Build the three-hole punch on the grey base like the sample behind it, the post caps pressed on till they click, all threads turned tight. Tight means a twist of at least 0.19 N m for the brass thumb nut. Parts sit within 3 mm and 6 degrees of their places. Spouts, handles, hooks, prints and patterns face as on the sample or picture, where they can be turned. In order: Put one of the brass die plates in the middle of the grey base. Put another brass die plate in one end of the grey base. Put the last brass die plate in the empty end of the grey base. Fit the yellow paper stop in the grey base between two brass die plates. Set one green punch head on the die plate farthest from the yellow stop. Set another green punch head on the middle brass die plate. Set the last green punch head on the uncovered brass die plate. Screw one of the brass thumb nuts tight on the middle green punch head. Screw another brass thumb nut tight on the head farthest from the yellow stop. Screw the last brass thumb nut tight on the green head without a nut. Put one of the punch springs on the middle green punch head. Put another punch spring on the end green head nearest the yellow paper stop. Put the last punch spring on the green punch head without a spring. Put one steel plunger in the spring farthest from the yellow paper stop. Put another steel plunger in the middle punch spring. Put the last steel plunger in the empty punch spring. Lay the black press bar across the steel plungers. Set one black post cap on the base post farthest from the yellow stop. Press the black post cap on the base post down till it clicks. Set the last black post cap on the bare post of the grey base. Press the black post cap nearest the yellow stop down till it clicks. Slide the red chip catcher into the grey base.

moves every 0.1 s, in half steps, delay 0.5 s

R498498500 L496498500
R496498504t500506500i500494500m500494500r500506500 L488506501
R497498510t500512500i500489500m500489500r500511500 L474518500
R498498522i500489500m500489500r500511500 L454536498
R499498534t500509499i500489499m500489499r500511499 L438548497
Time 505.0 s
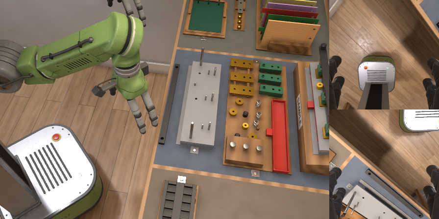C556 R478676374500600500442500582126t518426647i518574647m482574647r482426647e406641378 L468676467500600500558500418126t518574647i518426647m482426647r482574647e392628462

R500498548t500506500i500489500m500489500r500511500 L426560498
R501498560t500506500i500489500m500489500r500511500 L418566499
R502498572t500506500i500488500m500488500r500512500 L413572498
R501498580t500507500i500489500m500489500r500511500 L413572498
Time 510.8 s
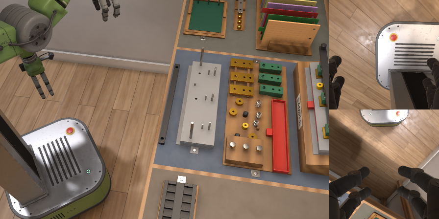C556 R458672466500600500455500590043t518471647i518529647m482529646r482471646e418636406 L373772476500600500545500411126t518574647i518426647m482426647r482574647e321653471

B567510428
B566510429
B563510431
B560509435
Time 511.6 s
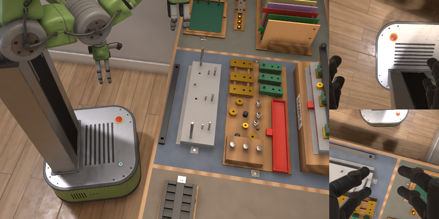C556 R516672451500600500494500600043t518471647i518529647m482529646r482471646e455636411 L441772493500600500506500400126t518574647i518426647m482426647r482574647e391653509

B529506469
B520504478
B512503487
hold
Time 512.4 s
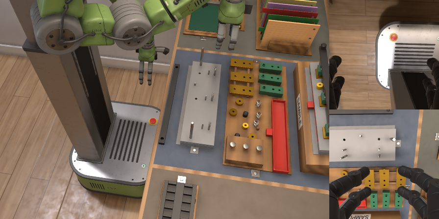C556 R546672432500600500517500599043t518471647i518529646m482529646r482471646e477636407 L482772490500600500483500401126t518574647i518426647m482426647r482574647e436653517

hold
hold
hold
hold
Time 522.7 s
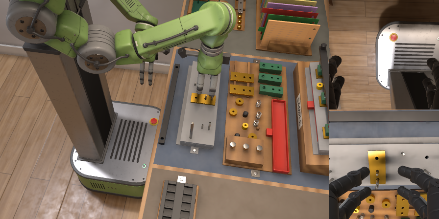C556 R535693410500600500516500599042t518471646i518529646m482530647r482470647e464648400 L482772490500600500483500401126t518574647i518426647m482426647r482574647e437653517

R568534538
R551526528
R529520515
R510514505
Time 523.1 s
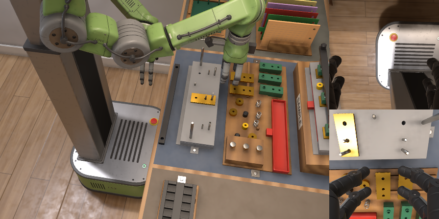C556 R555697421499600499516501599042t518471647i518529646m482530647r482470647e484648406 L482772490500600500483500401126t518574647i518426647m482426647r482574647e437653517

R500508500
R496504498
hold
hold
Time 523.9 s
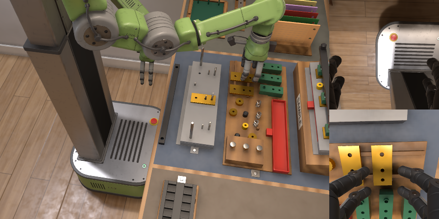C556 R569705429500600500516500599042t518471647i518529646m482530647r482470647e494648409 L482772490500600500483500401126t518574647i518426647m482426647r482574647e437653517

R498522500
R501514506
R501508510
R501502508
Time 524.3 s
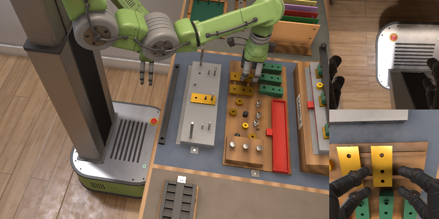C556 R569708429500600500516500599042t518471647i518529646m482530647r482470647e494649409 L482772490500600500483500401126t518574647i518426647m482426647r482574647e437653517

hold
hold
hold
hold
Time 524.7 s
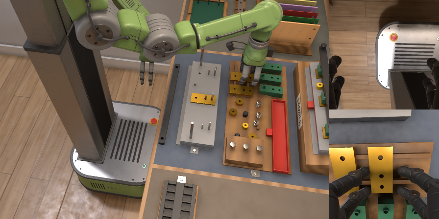C556 R569711430500600500516500599043t518470647i518529646m482530647r482470647e495649410 L482772490500600500483500401126t518574647i518426647m482426647r482574647e437653517

Rt500506500i500495501m500494500r500506500
Ri500490501
Rt500503500
Rt500499500i500494500m500494500r500506500
Rt500508498i500491497m500491498r500509498
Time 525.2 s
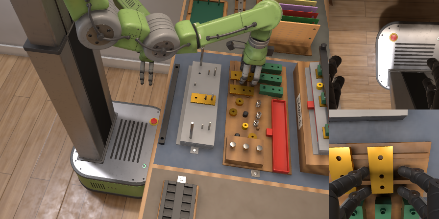C556 R569711430500600500516500599043t518471647i518529646m482530647r482470647e495649410 L482772490500600500483500401126t518574647i518426647m482426647r482574647e437653517

Rt500521493i500476490m500476491r500526490
Rt500531486i500463480m500462480r500539479
R498498500t500532485i500459477m500459478r500542477
R498492500t500530486i500460478m500461479r500539479
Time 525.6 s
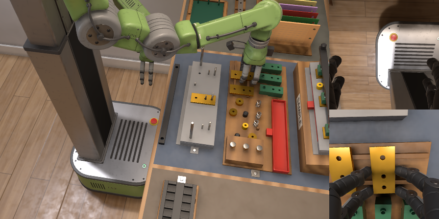C556 R569711430500600500516500599034t518473647i518523648m482525647r482475647e495649410 L482772490500600500483500401126t518574647i518426647m482426647r482574647e437653517

R498480500t500529487r500538480
R494462501
R486444499
R468434499
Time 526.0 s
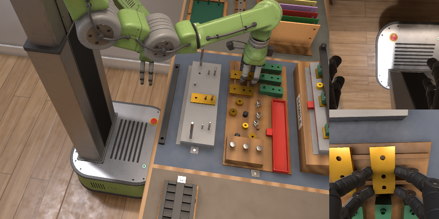C556 R569711430500600500516500599029t518477646i518522647m482523646r482477646e495649410 L482772490500600500483500401126t518574647i518426647m482426647r482574647e437653517

R444436499
R422448499500502500500e437492489 Le500502500
R407462498
R405478498
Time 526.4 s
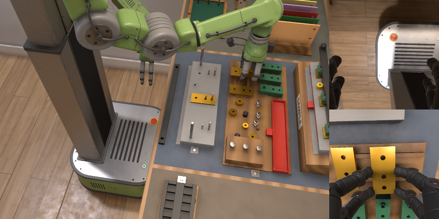C556 R568705430500600500516500599029t518477646i518522647m482523646r482477646e494648410 L482772490500600500483500401126t518574647i518426647m482426647r482574647e437653517

R413494498
R432504498
R452512498
R472516500
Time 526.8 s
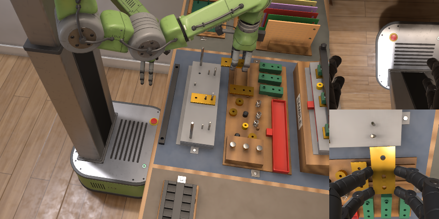C556 R554694430501600500517500598029t518477646i518522647m482523646r482477646e481647407 L482772490500600500483500401126t518574647i518426647m482426647r482574647e437653517

R488514499
R498508498
hold
R500500500
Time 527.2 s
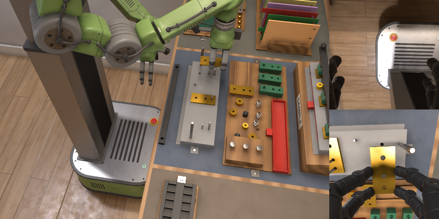C556 R540694430501600500517500598029t518477646i518522647m482523646r482477646e469649404 L482772490500600500483500401126t518574647i518426647m482426647r482574647e437654517

hold
hold
hold
R500500500
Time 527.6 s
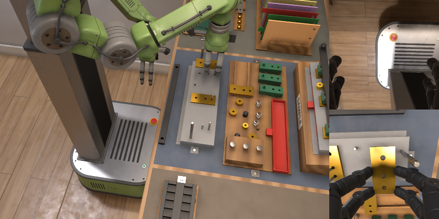C556 R538696430500600500517500598029t518477646i518522647m482523646r482477646e467650404 L482772490500600500483500401126t518574647i518426647m482426647r482574647e437654517

R500504500500502500500
R498508500
R498510500
R500510498
R500510498
R500510498
R498510500
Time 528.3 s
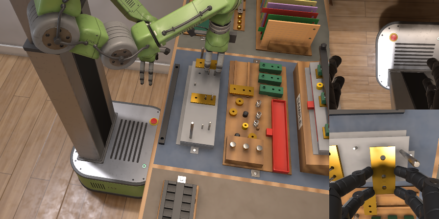C556 R538697430500600500518500598029t518477646i518522647m482523646r482477646e467651404 L482772490500600500483500401126t518574647i518426647m482426647r482574647e437654517

R498510500
R498510500
R500510500
R500510498
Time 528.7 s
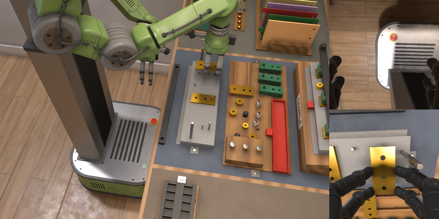C556 R538699430500600500518500598029t518477646i518522647m482523646r482477646e467652404 L482772490500600500483500401126t518574647i518426647m482426647r482574647e437654517

R498510498
R498510500
R500510500
R500510500
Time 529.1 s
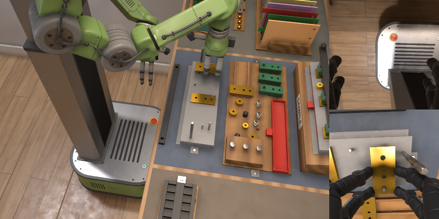C556 R538701430500600500518500598029t518477646i518522647m482523646r482477646e467653404 L482772490500600500483500401126t518574647i518426647m482426647r482574647e437654517

R498510498
R498510498
R498510500
R500506500
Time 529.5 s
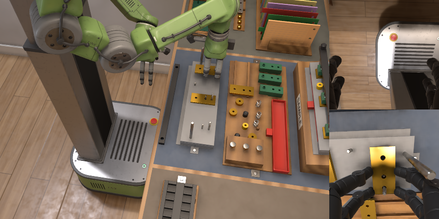C556 R538704430500600500518500598029t518477646i518522647m482523646r482477646e467654403 L482772490500600500483500401126t518574647i518426647m482426647r482574647e437654517

hold
R498500498
hold
hold
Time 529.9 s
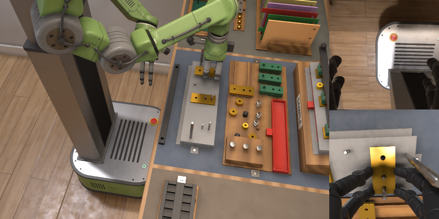C556 R538706430500600500518500598029t518477646i518522647m482523646r482477646e467654403 L482772490500600500483500401126t518574647i518426647m482426647r482574647e437654517

Rt500515495i500478491m500479492r500521493
Rt500499500i500499500m500499500r500501500
Ri500501500m500501500r500499500
Rt500499500i500501500m500501500r500499500
Rt500499500i500502500m500501500r500499500
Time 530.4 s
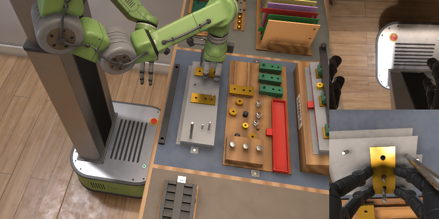C556 R538707430500600500518500598029t518477646i518522647m482523646r482477646e466655403 L482772490500600500483500401126t518574647i518426647m482426647r482574647e437654517

R500502500t500498500i500503500m500502500r500498500
Rt500496500i500507500m500505500r500495500
Ri500508500r500495500
Ri500508500m500505500r500494500
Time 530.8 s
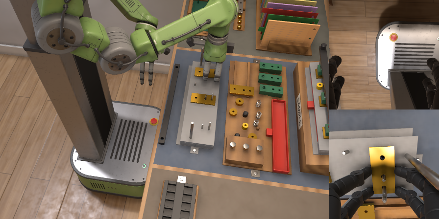C556 R538707430500600500518500598033t518474647i518524647m482525647r482475647e466655403 L482772490500600500483500401126t518574647i518426647m482426647r482574647e437654517

Rm500504500
R500494500
R498482500
R504464498i500499500m500499500r500501500
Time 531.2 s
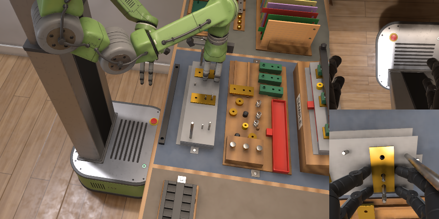C556 R538707430500600500518500598041t518471647i518528647m482528647r482472647e467655403 L482772490500600500483500401126t518574647i518426647m482426647r482574647e437654517

R511448493i500497500r500502500
R529450483
R548466474500498500500
R567488464
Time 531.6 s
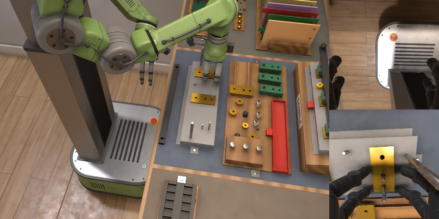C556 R538705430500600500518500598047t518470647i518533646m482531647r482468646e467654403 L482772490500600500483500401126t518574647i518426647m482426647r482574647e437654517

R579512457i500499500
R580526455
R575532457500498500500
R559530467
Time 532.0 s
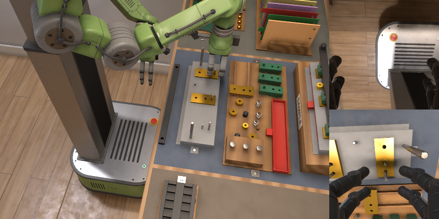C556 R544696427501600500518500598044t518470647i518530647m482530647r482470647e472650404 L482772490500600500483500401126t518574647i518426647m482426647r482574647e437654517

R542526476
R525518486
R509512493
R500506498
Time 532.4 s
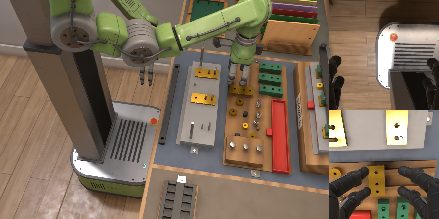C556 R560701418499600500517500599044t518470647i518530647m482530647r482470647e485649405 L482772490500600500483500401126t518574647i518426647m482426647r482574647e437654517

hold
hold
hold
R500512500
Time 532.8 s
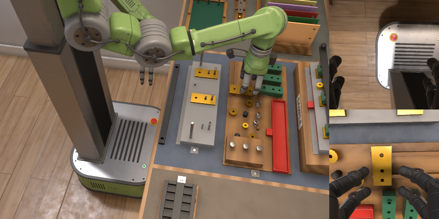C556 R567705415499600500516500599044t518470647i518530647m482530647r482470647e491649404 L482772490500600500483500401126t518574647i518426647m482426647r482574647e437654517

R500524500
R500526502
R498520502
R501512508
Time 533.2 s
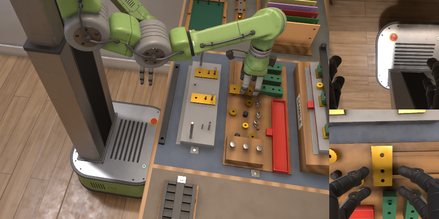C556 R566705415500600500516500599044t518470647i518530647m482530647r482470647e490649404 L482772490500600500483500401126t518574647i518426647m482426647r482574647e437654517

R501508514
Rt500501500
R498500504
hold
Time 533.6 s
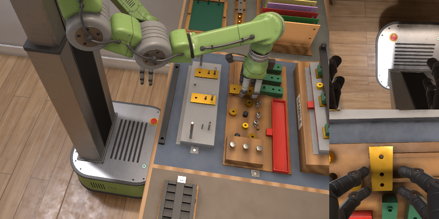C556 R567710415500600500516500599044t518470647i518530647m482530647r482470647e491651404 L482772490500600500483500401126t518574647i518426647m482426647r482574647e437654517

hold
hold
Rt500503500i500497500m500497500r500503500
Rt500506500i500492500m500492500r500508500
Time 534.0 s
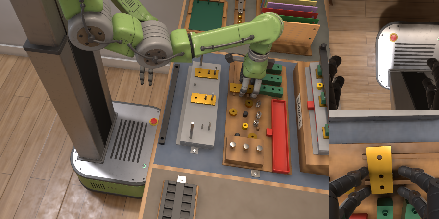C556 R567711417500600500516500599044t518470647i518530647m482530647r482470647e491651405 L482772490500600500483500401126t518574647i518426647m482426647r482574647e437654517

R498500500i500490500m500489500r500511500
Rt500504499i500496499m500496499r500504499
Rt500512495i500485494m500484494r500516494
Rt500523490i500470485m500469485r500531485
R498496498t500529486i500462479m500461479r500538479
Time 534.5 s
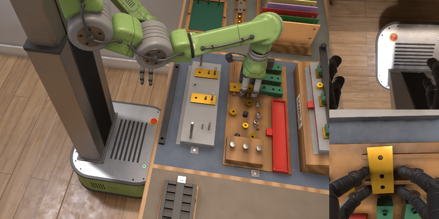C556 R567711417500600500516500599039t518472647i518527647m482528647r482472647e491651405 L482772490500600500483500401126t518574647i518426647m482426647r482574647e437654517

R498486498t500527487i500463480m500462480r500537480
R498472498i500463481r500537481
R489454489t500526488r500536482
R478440478
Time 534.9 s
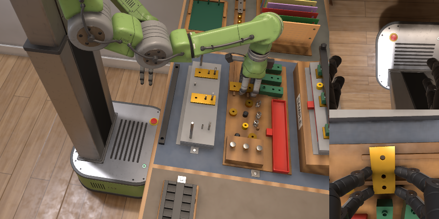C556 R567712417500600500516500599030t518476646i518523646m482523646r482477646e491651405 L482772490500600500483500401126t518574647i518426647m482426647r482574647e437654517

R460440459e465484485 Le500502500
R445448443
R434462431498502500500
R431472428
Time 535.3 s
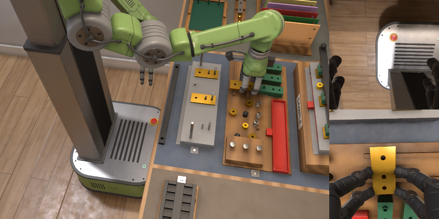C556 R566707417500600500516500599029t518477645i518523645m482523645r482478645e490650405 L482772490500600500483500401126t518574647i518426647m482426647r482574647e437654517

R429480426
R429486426
R429492426
R429496426
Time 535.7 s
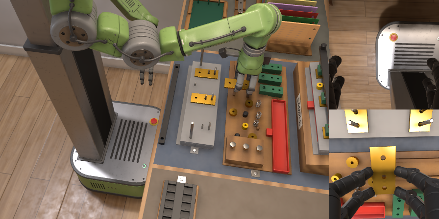C556 R556696406501600500517500599029t518477645i518523645m482523645r482478645e480648401 L482772490500600500483500401126t518574647i518426647m482426647r482574647e436654517

R434502431
R442506439
R456510454
R471512470
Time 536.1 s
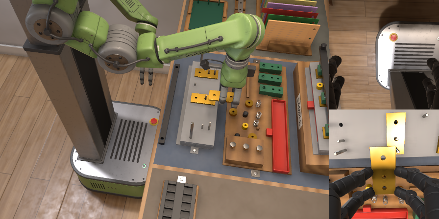C556 R542693391501600500517500599029t518477645i518523645m482523645r482478645e467648398 L482772490500600500483500401126t518574647i518426647m482426647r482574647e436654517

R487512485
R495510494
R500506500
hold
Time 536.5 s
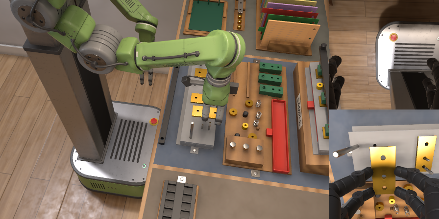C556 R531694378501600500517500599029t518477645i518523645m482523645r482478645e458648398 L482772490500600500483500401126t518574647i518426647m482426647r482574647e436654517

hold
hold
hold
R500500500500502502500
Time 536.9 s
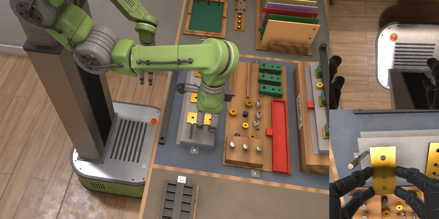C556 R529696376501600500517500599029t518477645i518523645m482523645r482478645e457649398 L482772490500600500483500401126t518574647i518426647m482426647r482574647e436654517

R500504500
R500508500
R500510500
R500510500
R500510500
R500510500
